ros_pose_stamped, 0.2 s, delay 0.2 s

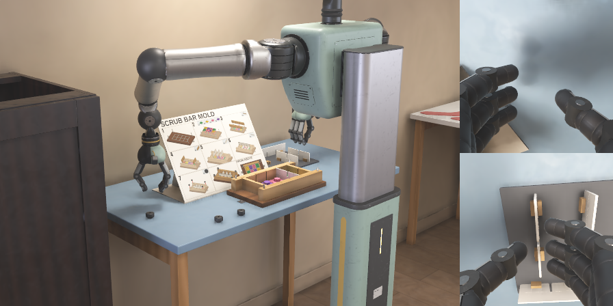R 445 -327 937, 0 0 -100, -1 100 0, 17, tips 0 -18 145, 23 17 147, 0 17 147, -23 17 146. L 454 414 911, -1 0 -100, 54 84 -1, 36, tips 0 28 145, 23 -26 146, 0 -26 146, -23 -26 146. Base. Camera -1257 1611 1638, 71 -64 -28, -67 -74 -1
right_pose: {position: {x: 0.4454, y: -0.3265, z: 0.9370}, orientation: {x: -0.004, y: 1.000, z: -0.001, w: 0.001}}
right_gripper: {position: 0.0168}
right_thumb: {thumb_x: 0.0000, thumb_y: -0.0179, thumb_z: 0.1450}
right_index: {index_x: 0.0230, index_y: 0.0166, index_z: 0.1468}
right_middle: {middle_x: 0.0000, middle_y: 0.0166, middle_z: 0.1465}
right_ring: {ring_x: -0.0230, ring_y: 0.0169, ring_z: 0.1465}
left_pose: {position: {x: 0.4538, y: 0.4139, z: 0.9107}, orientation: {x: -0.280, y: -0.960, z: 0.003, w: 0.003}}
left_gripper: {position: 0.0362}
left_thumb: {thumb_x: 0.0000, thumb_y: 0.0278, thumb_z: 0.1447}
left_index: {index_x: 0.0230, index_y: -0.0258, index_z: 0.1463}
left_middle: {middle_x: 0.0000, middle_y: -0.0261, middle_z: 0.1464}
left_ring: {ring_x: -0.0230, ring_y: -0.0262, ring_z: 0.1465}
base: {forward: 0.0000, left: 0.0000, turn_left: 0.000}

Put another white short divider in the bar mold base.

right_pose: {position: {x: 0.4467, y: -0.3285, z: 0.9344}, orientation: {x: 0.003, y: 1.000, z: -0.001, w: 0.001}}
right_gripper: {position: 0.0169}
right_thumb: {thumb_x: 0.0000, thumb_y: -0.0184, thumb_z: 0.1447}
right_index: {index_x: 0.0230, index_y: 0.0169, index_z: 0.1468}
right_middle: {middle_x: 0.0000, middle_y: 0.0169, middle_z: 0.1467}
right_ring: {ring_x: -0.0230, ring_y: 0.0173, ring_z: 0.1470}
left_pose: {position: {x: 0.4544, y: 0.4140, z: 0.9109}, orientation: {x: -0.280, y: -0.960, z: 0.004, w: 0.002}}
left_gripper: {position: 0.0367}
left_thumb: {thumb_x: 0.0000, thumb_y: 0.0278, thumb_z: 0.1454}
left_index: {index_x: 0.0230, index_y: -0.0263, index_z: 0.1461}
left_middle: {middle_x: 0.0000, middle_y: -0.0262, middle_z: 0.1464}
left_ring: {ring_x: -0.0230, ring_y: -0.0263, ring_z: 0.1464}
base: {forward: 0.0000, left: 0.0001, turn_left: 0.000}
